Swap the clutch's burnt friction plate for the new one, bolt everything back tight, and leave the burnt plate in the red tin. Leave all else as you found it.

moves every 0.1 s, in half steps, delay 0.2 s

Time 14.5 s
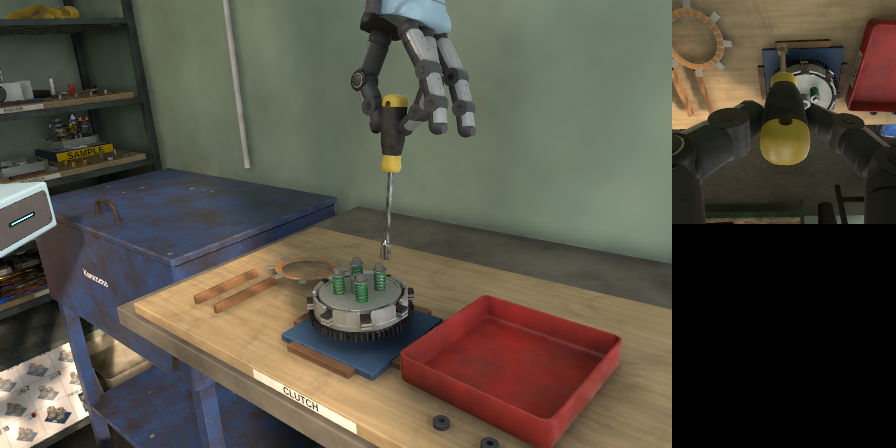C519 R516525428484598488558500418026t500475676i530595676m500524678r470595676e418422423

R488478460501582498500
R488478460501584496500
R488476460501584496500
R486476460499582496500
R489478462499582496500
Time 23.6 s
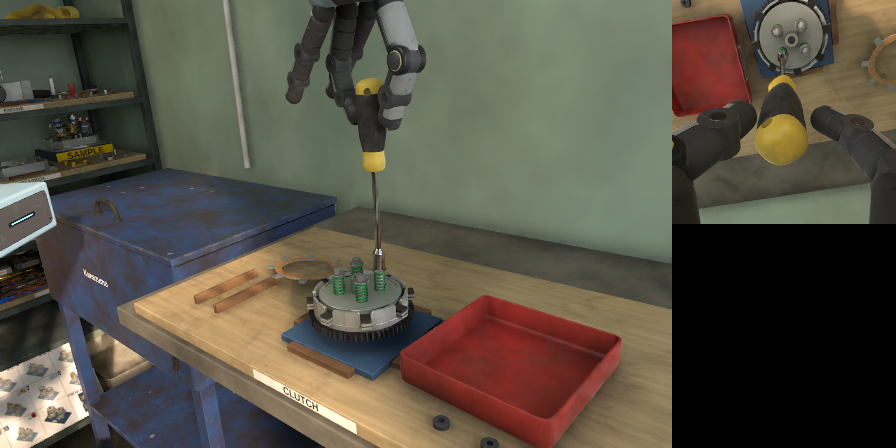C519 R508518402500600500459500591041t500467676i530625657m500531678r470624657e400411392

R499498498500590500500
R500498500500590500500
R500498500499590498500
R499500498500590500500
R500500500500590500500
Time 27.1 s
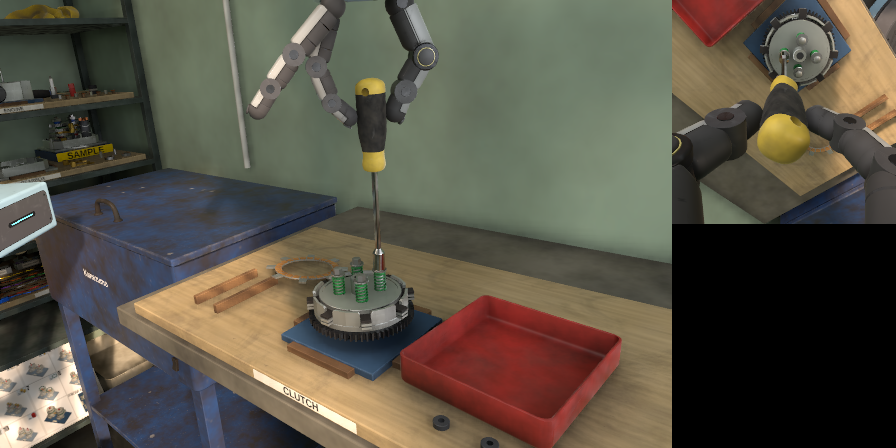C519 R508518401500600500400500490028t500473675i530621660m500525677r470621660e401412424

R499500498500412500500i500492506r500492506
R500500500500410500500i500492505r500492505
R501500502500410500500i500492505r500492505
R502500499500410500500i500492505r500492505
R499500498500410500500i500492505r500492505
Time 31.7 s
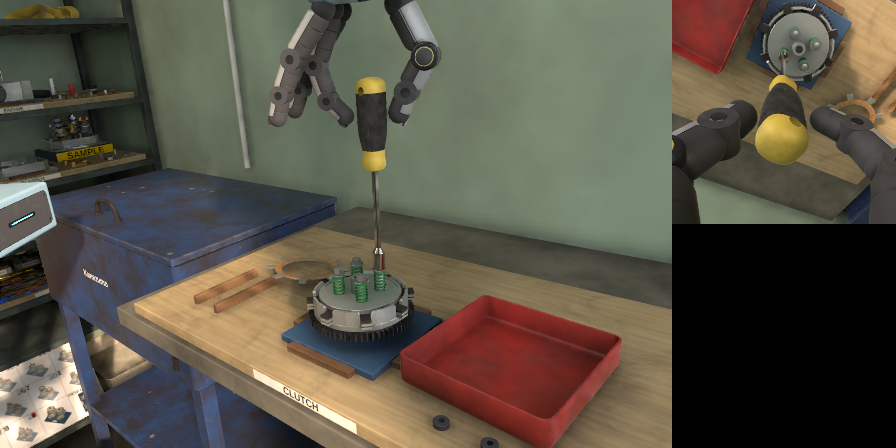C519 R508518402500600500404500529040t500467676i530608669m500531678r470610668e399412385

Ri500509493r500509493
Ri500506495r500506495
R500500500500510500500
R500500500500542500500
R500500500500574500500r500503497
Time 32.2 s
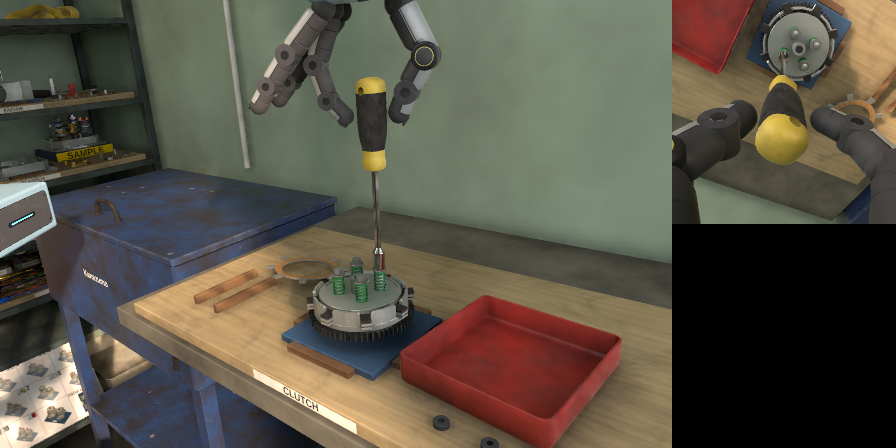C519 R508518401500600500405500532040t500467676i530624658m500531678r470623659e399412385

R501498502500590500500
R500498500500592500500
R502500499500590500500
R502500499500590500500
R500500500500590500500
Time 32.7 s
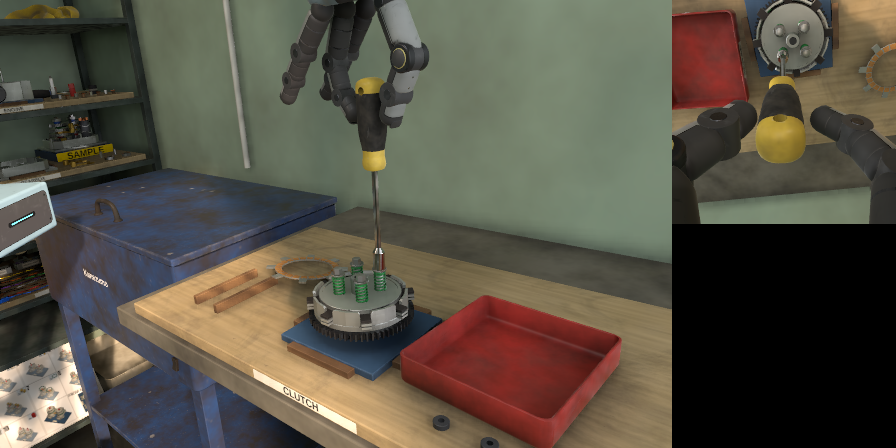C519 R508518402500600500452500588040t500467676i530624657m500531678r470622659e399411391

R500500500500590500500
R500498500500590500500
R502498499500590500500
R500500500500590500500
R500500500500590500500
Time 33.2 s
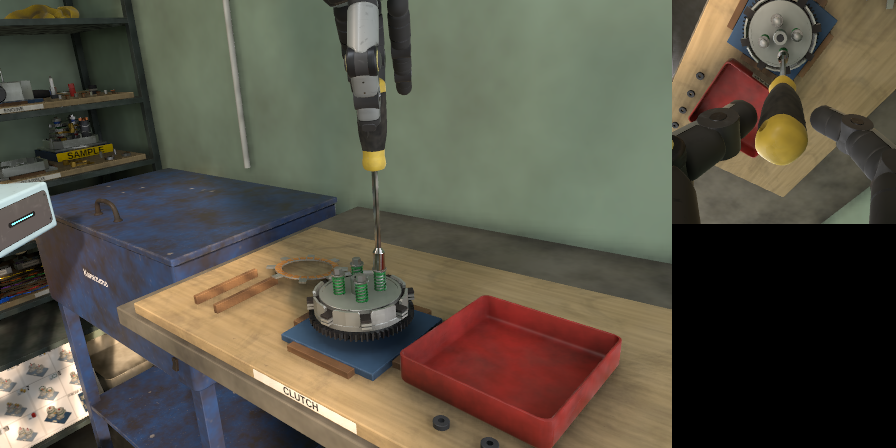C519 R508518402500600500532500595040t500467676i530624657m500531678r470622659e400410397

R500500500500590500500
R500500500500590500500
R500500500500590500500
R500500500500590500500
R499500498500590500500
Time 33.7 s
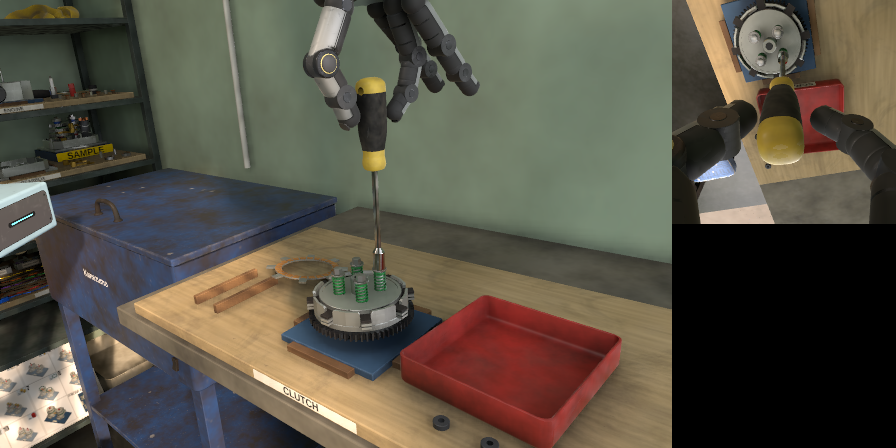C519 R509518402500600500591500542040t500467676i530624657m500531678r470622659e400410402

R499500498500590500500
R500500500500590500500
R500500500500590500500
R499500498500588500500
R499500498500590500500
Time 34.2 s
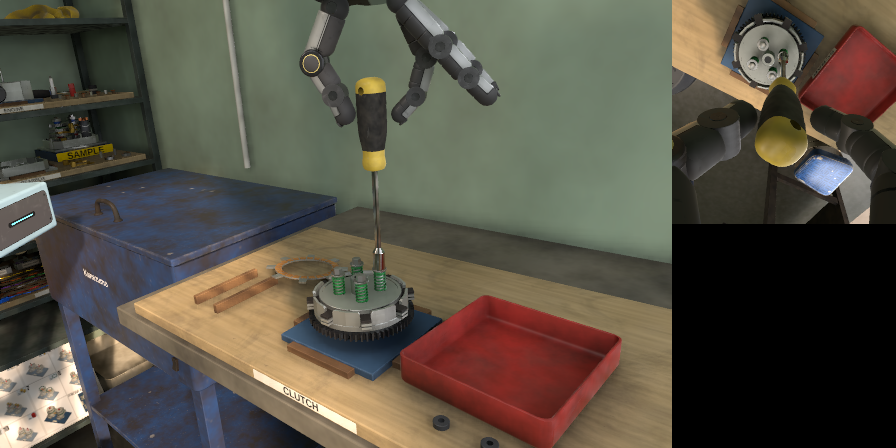C519 R509518401500600500592501462040t500467676i530624657m500531678r470622659e400410407

R498500501500590500500
R498498501498590501500
R500498500498590501500
R500500500499590498500
R500500500499590498500
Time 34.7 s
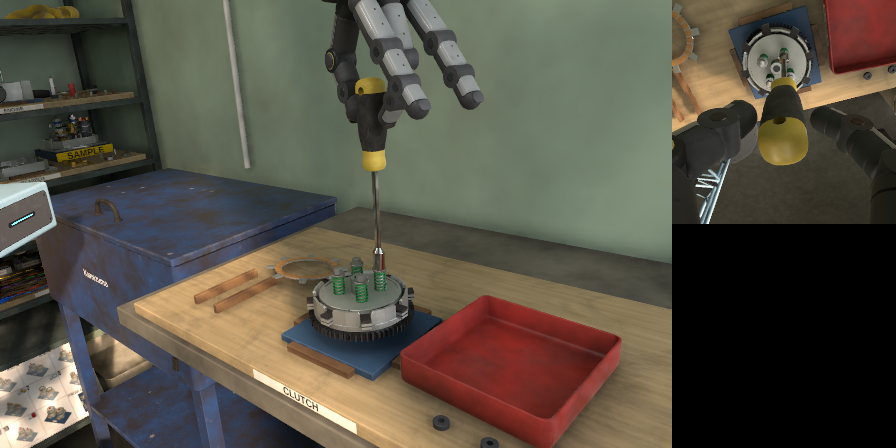C519 R508518401499600500536500407040t500467676i530624657m500531678r470622659e400410412

R498498501500590500500
R500500500500590500500
R500502500500590500500
R498500501500590500500
R498498501500590500500
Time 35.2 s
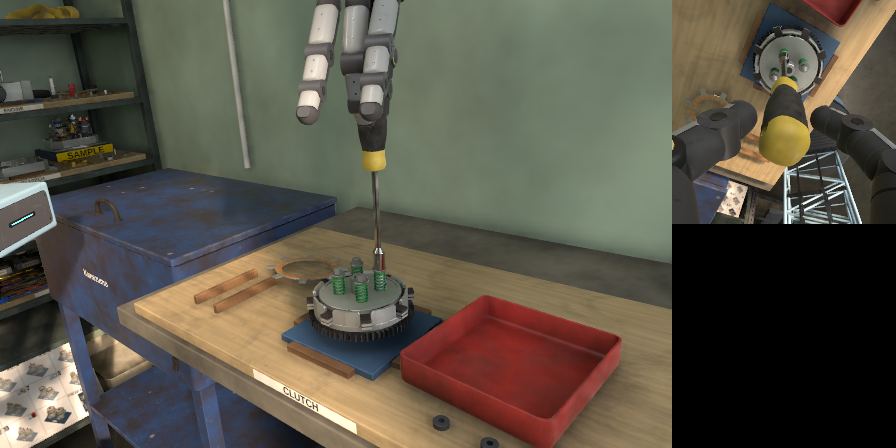C519 R508518401500600500456500410040t500467676i530624657m500531678r470622659e400410417

R500500500500590500500r500502498
R500500500500590500500t500503500m500497500
R500500500500590500500t500507500m500493500
R500500500500578500500t500504500m500496500r500503497e500504515
R500500500500546500500t500504500m500496500
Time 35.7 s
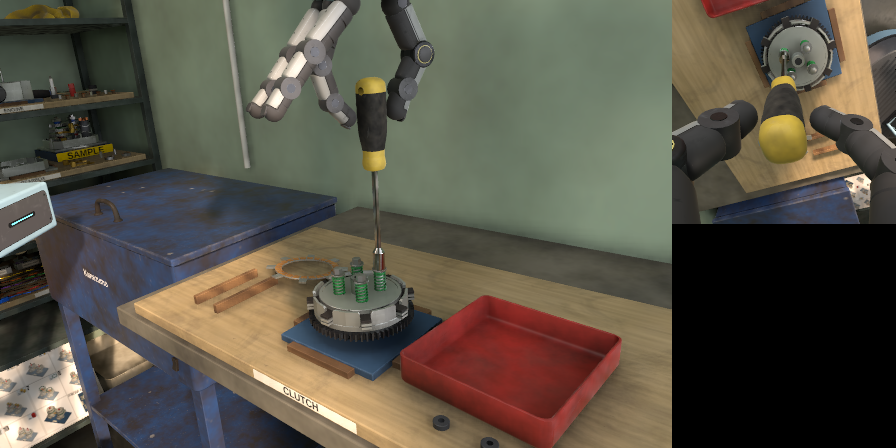C519 R508518401500600501404500471035t500469676i530624657m500528678r470621660e401411423

Rt500500501m500499500
Rt500505499i500498502m500491498r500502498
Rt500511496i500493506m500483494r500498501
R500500500500488500500t500514495m500479492r500494505
R500500500500456500500i500492506r500493505
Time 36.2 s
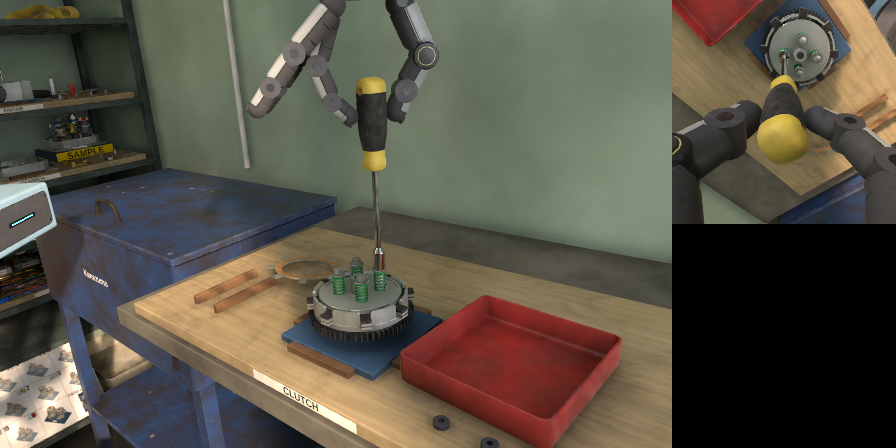C519 R508518401500600501400500491028t500473676i530622659m500524678r470619662e401412424

R499498498500426500500t500514496i500492506m500480493r500495504
R499498498500412500500i500492506r500495503
R499498498500410500500i500492505r500494504
R500498500500410500500i500492505
R500500500500410500500i500492505r500494503
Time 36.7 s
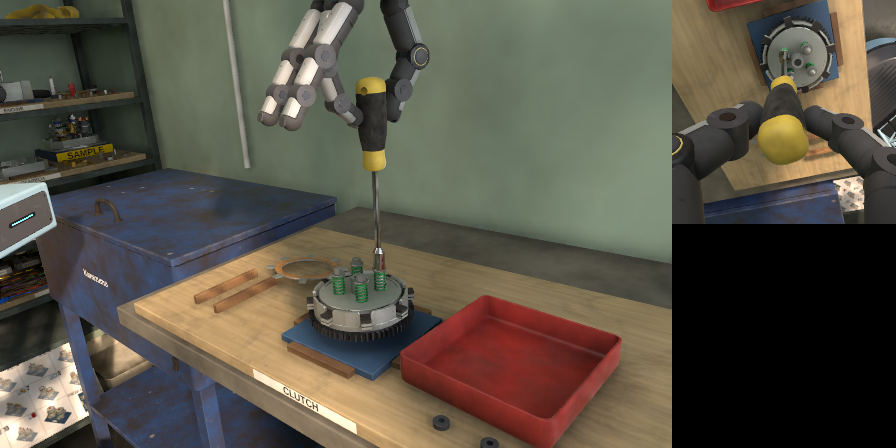C519 R508518401500600500423500436026t500474675i530610668m500523677r470609669e401411419

R500500500500408500500i500492505m500479492
R500500500500408500500i500493504r500496502
R500500500500410500500i500496502r500494503
R500500500500410500500
R500500500500410500500
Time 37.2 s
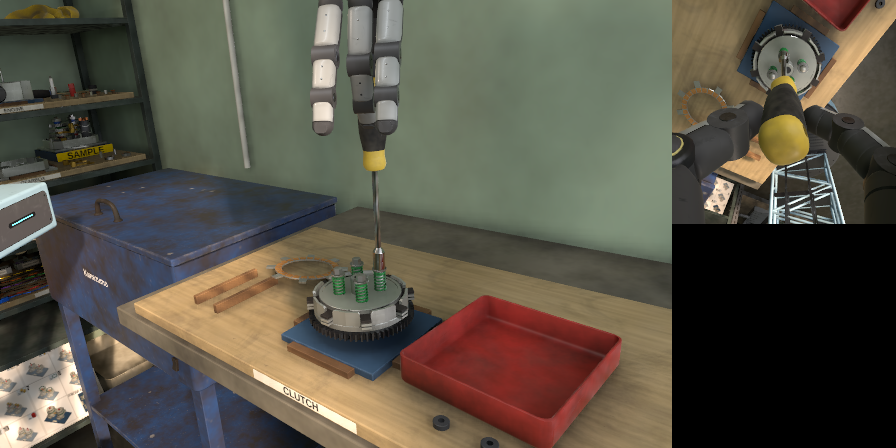C519 R508518401500600500495500400026t500474675i530599675m500523677r470602673e400410414

R499500498500410500500i500498500r500496501
R500500500500410500500
R500500500500410500500i500497501r500497501
R500500500500410500500
R500500500500410500500
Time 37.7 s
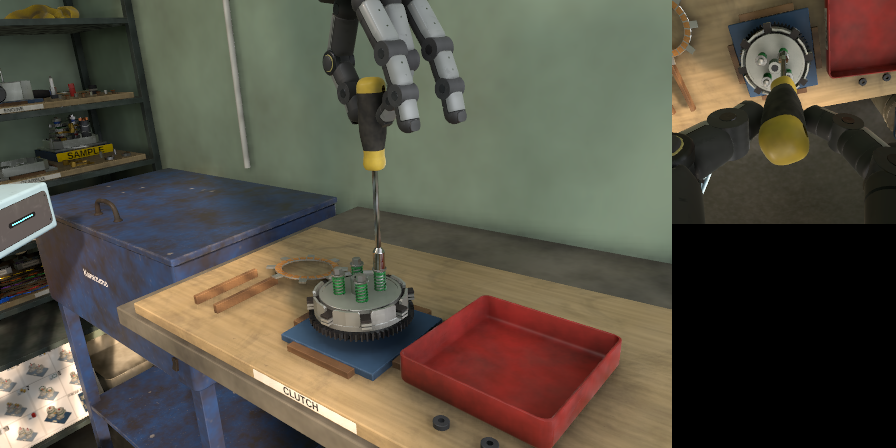C519 R508518401500600500570500428026t500474675i530596675m500523677r470595676e400410409

R500500500501410502500
R500500500501410502500
R502500499500410500500
R500500500500410500500
R500500500500410500500
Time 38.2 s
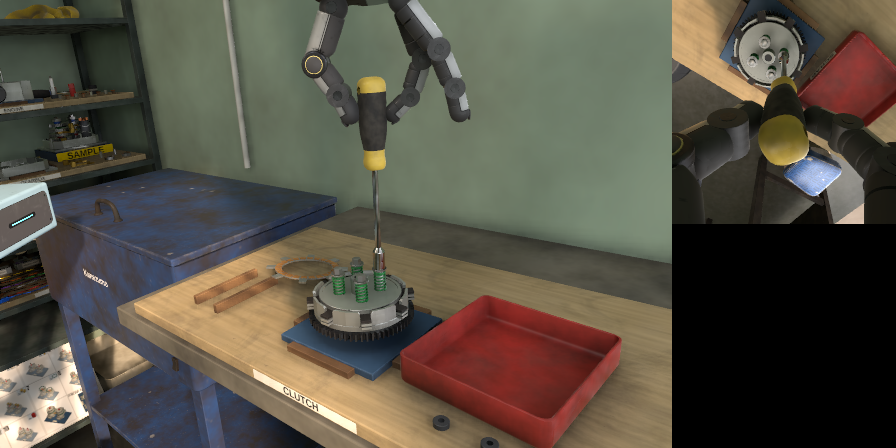C519 R508518401500600500600500502026t500474675i530595676m500523677r470594676e400410404

R501500502500410500500
R498500501500410500500
R498500501500408500500
R500500500500408500500
R500500500500410500500
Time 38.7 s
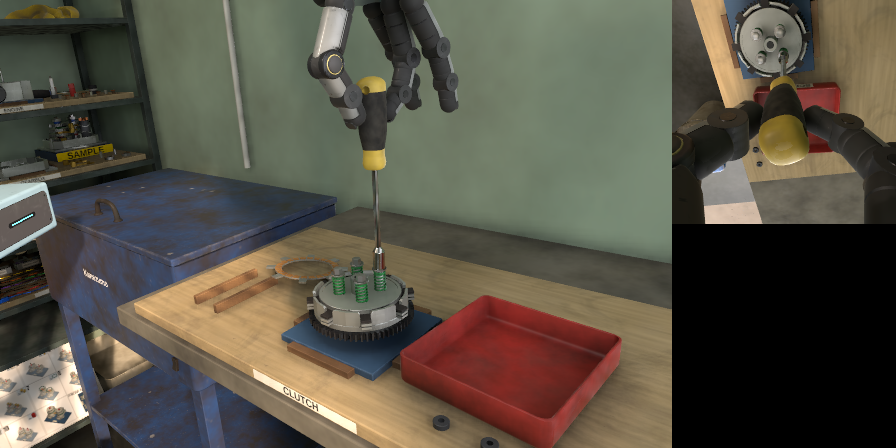C519 R508518402500600500567500574026t500474675i530595676m500523677r470594676e399410399

R500500500500410500500
R498500501500410500500
R498500501501410502500
R500500500501410502500
R500500500500410500500
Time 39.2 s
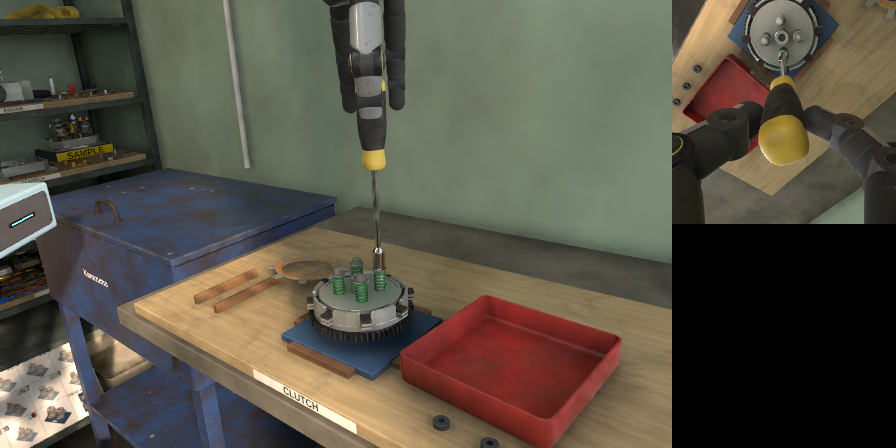C519 R508518402500600500492500600026t500474675i530595676m500523677r470594676e399410394

R500500500502410499500
R498500501500410500500
R500500500500410500500
R500500500500410500500
R500500500500420500500t500509497m500486496
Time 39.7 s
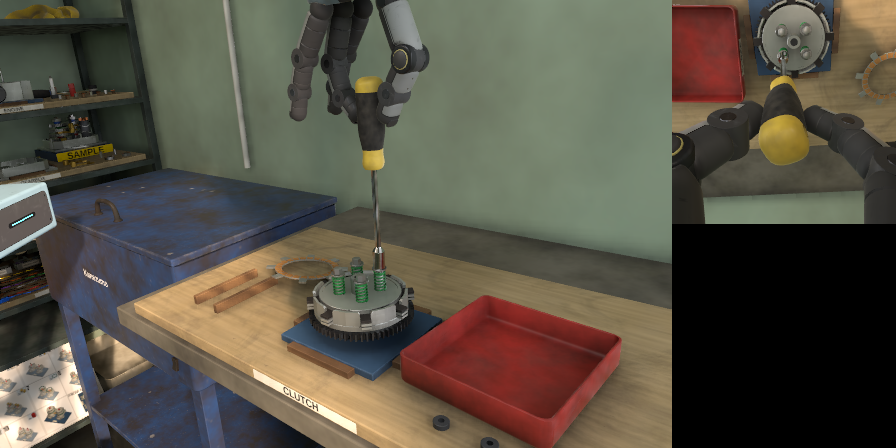C519 R508518402500600500422500562026t500474675i530595676m500523677r470594676e399411388

R499500498500452500500t500502499m500497499
Rt500499500m500501500
hold
Rt500499500
Rt500499500m500501500
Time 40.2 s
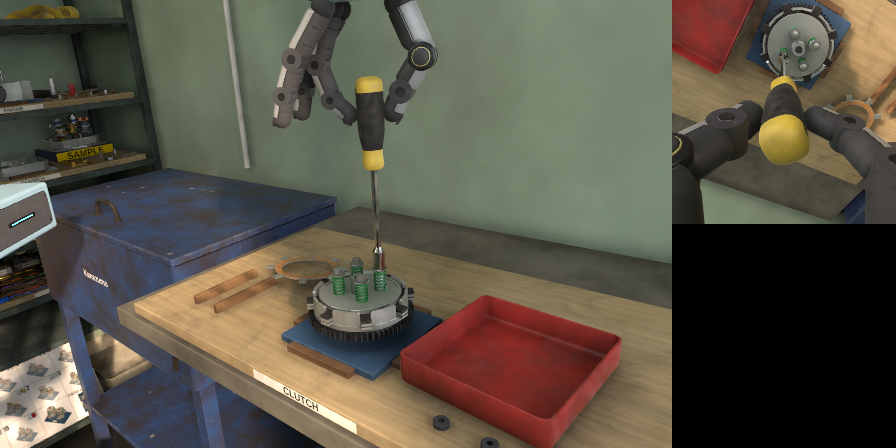C519 R508518401500600500404500529029t500473675i530595676m500526678r470594676e399412385

Rt500496500m500503500
Rt500494500i500512494m500506500r500513494
Ri500517491m500505500r500517491
R500500500t500497500i500517490m500503500r500517490
Ri500516489r500516489
Ri500513490r500514489
Ri500510492r500511492
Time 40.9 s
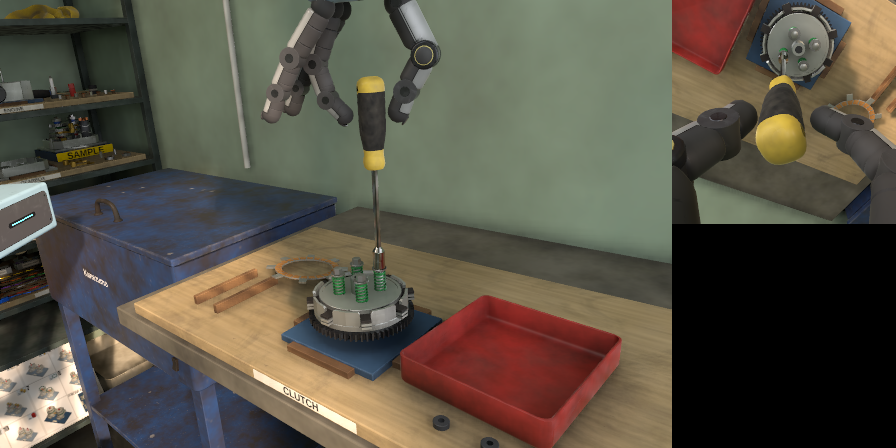C519 R508518401500600500404500529041t500467676i530612667m500531678r470611667e399412385

Rr500506495
hold
R500500500500510500500i500501499r500501499
R500500500500542500500i500501499
R501500502500574500500
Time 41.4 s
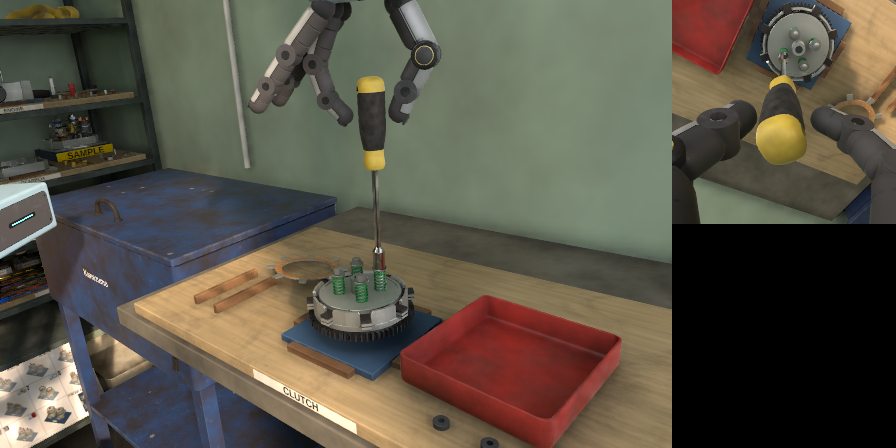C519 R508518401500600500405500530041t500467676i530624658m500531678r470624657e399412385

R501498502500590500500
R502498499500592500500
R501500498500590500500
R502500499500590500500
R501500502500590500500
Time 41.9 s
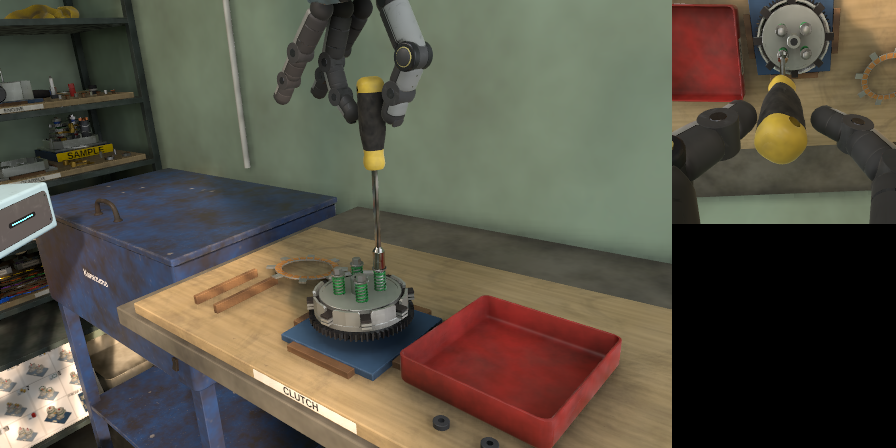C519 R508518402500600500445500584041t500467676i530625657m500531678r470625657e399411391

R500500500500590500500
R499500498500590500500
R501498498500590500500
R500498500500590500500
R500500500500590500500
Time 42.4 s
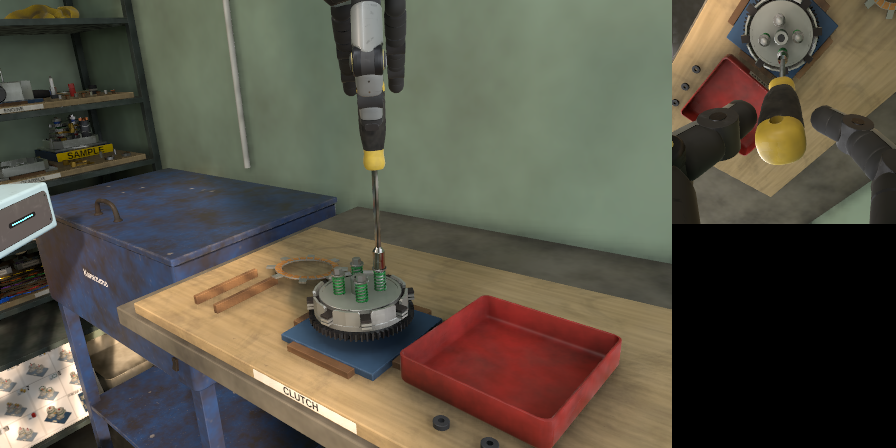C519 R508518402500600500524500597041t500467676i530625657m500531678r470625657e400410396

R500500500500590500500
R500500500500590500500
R500500500500590500500
R500500500500590500500
R499500498498590501500
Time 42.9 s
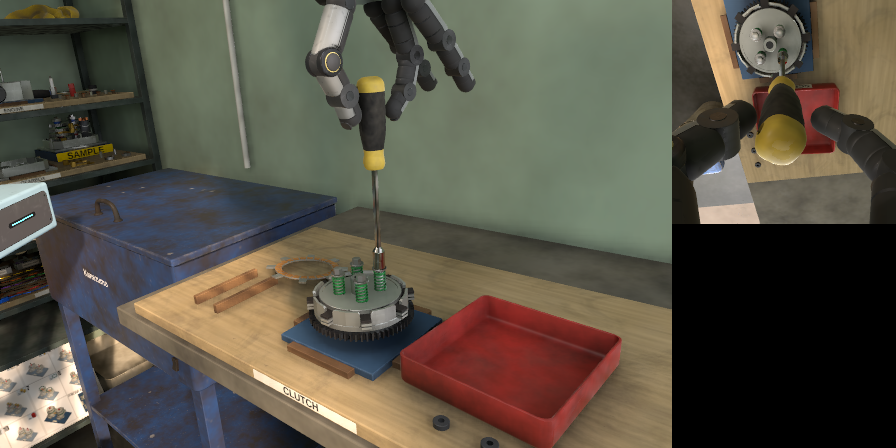C519 R509518402500600500587500549041t500467676i530625657m500531678r470625657e400410401

R499500498498590501500
R500500500500590500500
R500500500499590498500
R499500498499590498500
R498500499500590500500
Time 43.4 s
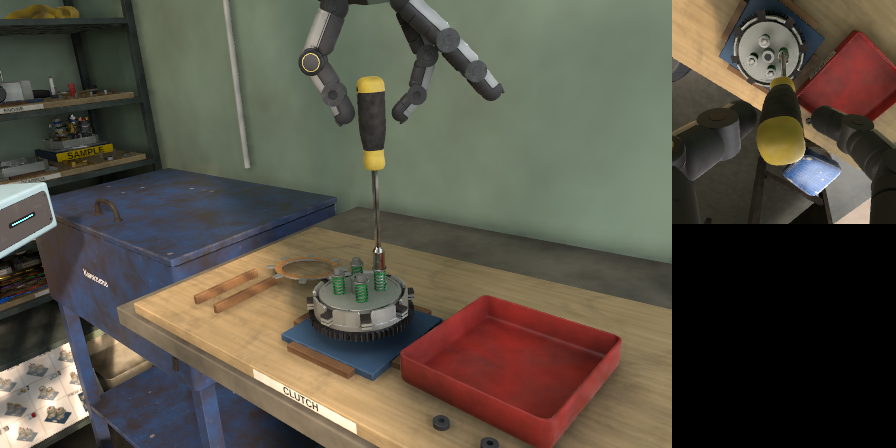C519 R509518401500600500595500470041t500467676i530625657m500531678r470625657e400410406

R500500500500590500500
R500500500500590500500
R500498500500590500500
R498498499500590500500
R499500498500590500500
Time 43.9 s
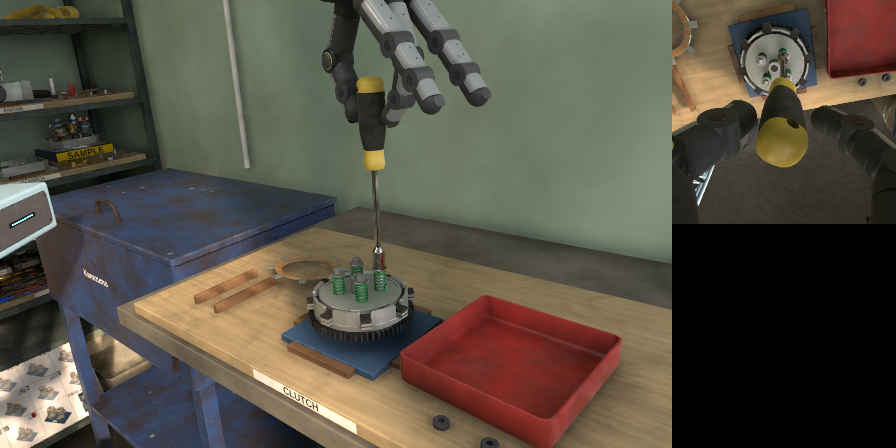C519 R508518401500600500543500410041t500467676i530625657m500531678r470625657e400410411

R500500500500590500500
R500500500500590500500
R498500501500590500500
R498500501500590500500
R500498500500590500500
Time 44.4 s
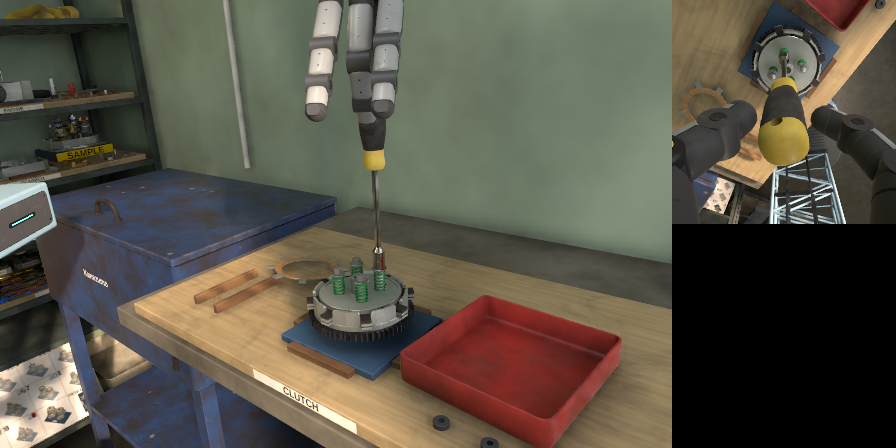C519 R508518401500600501463500407041t500467676i530625657m500531678r470625657e400411417

R500500500498590501500
R500500500498590501500t500503500m500497500
R500500500500588500500t500507500m500493500
R500500500500578500500t500510500m500490500
R500500500500546500500t500502499i500499501m500496499r500499501
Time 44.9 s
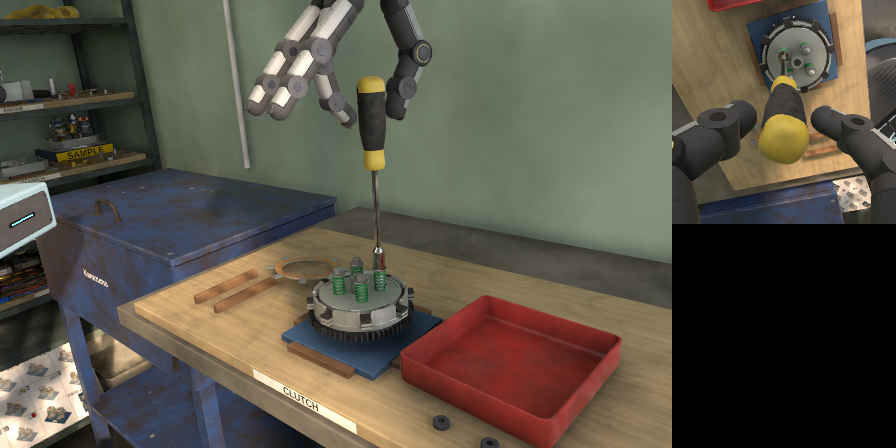C519 R508518401500600500407500463038t500468676i530625657m500530678r470625657e401412423

R500500500500516500500t500499500i500500499m500500501r500501500
Rt500503499i500499501m500494498r500499501
Rt500510498i500494505m500485496r500494505
R500498500500488500500t500515496i500493506m500478492r500491508
R500498500500456500500i500492506r500491507
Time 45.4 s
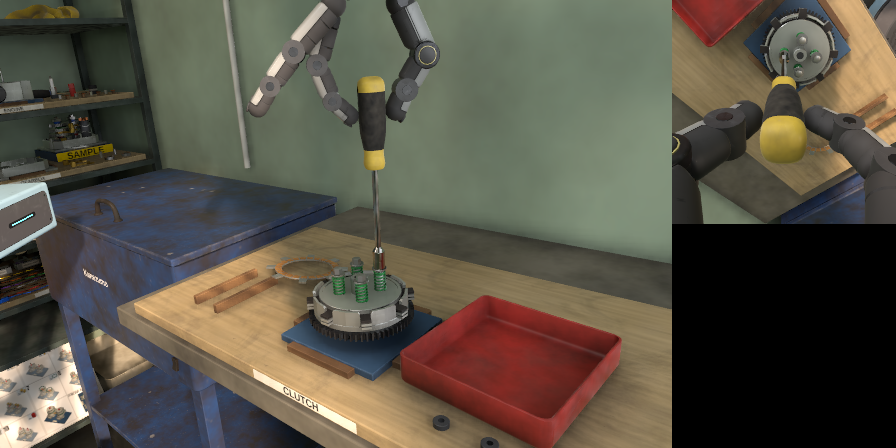C519 R508518401500600500400500491027t500473675i530624657m500523678r470624658e401412424

R500500500500426500500t500514495i500492506m500479492r500494505
R500500500500412500500i500492506r500494504
R500500500500408500500i500492505r500494504
R500500500500408500500i500492505r500494504
R499500498500410500500i500492505r500494503
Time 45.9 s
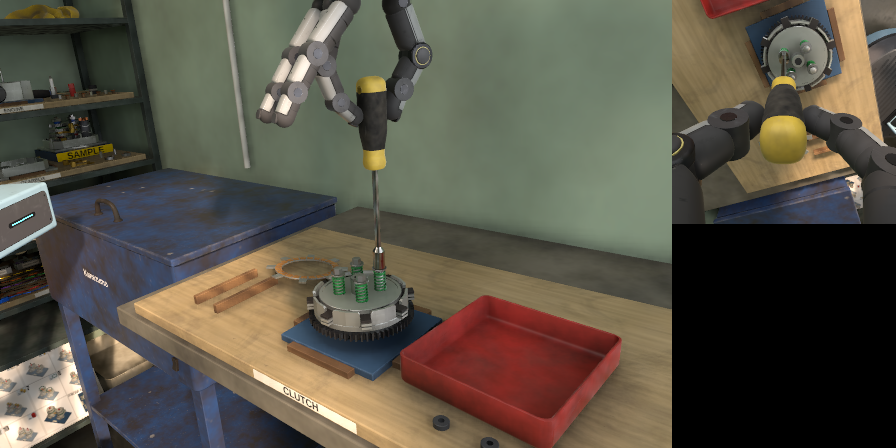C519 R508518401500600500418500442024t500475675i530612667m500522677r470611668e401411420

R500500500500410500500i500492505
R500500500500410500500i500492505r500497502
R500500500500410500500i500494503r500494503
R500500500500410500500
R500500500500410500500r500497501
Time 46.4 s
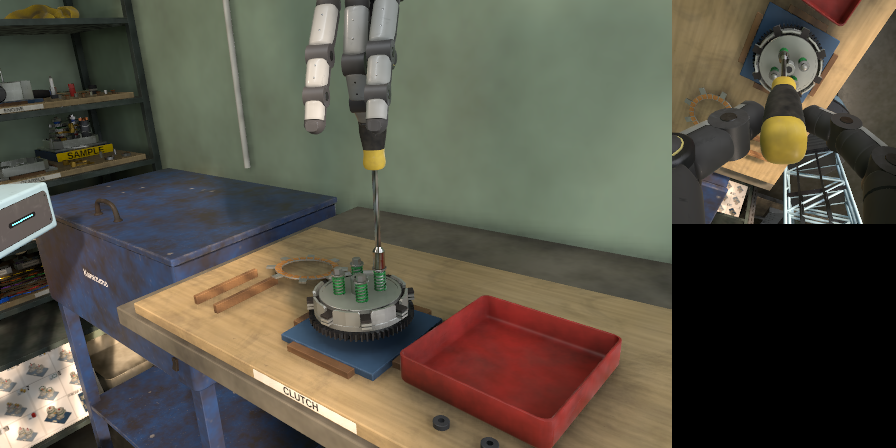C519 R508518401500600500487500401024t500475675i530600674m500522677r470604672e400410414

R500500500500410500500i500498501r500497501
R500500500500410500500
R500500500500410500500i500497501r500496501
R500500500501410502500
R500500500501408502500
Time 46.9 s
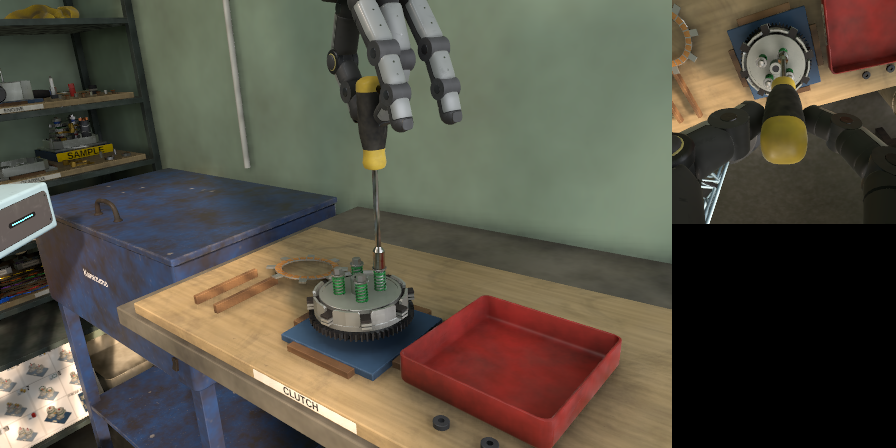C519 R508518401500600500563500422024t500475675i530596676m500522677r470597675e400410409

R500500500500408500500
R500500500500410500500
R500500500500410500500
R501500502501410502500
R500500500500410500500
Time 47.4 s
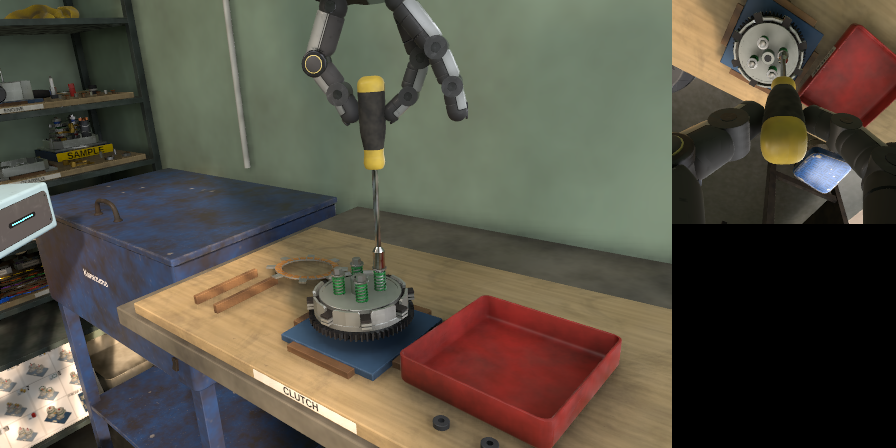C519 R508518401500600500600500494024t500475675i530594677m500522677r470594676e400410404

R501500502500410500500
R498500501500410500500
R498500501500410500500
R500500500500410500500
R500500500501410502500
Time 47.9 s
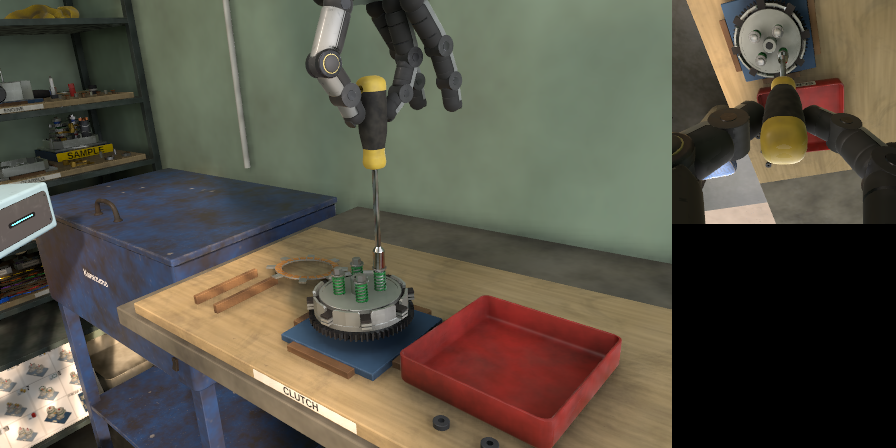C519 R508518402500600499573500568024t500475675i530594677m500522677r470594676e399410399

R500500500501410502500
R500500500500408500500
R498500501500408500500
R498500501500410500500
R500500500500410500500
